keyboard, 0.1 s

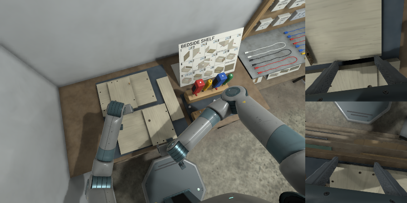R 88 918 76, -6 98 19, -95 0 -31, 99. L -181 918 259, -6 98 20, -95 0 -30, 100. Base. Camera 1810, 0 94 35, 100 0 0

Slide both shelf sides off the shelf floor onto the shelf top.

R> a7 w18
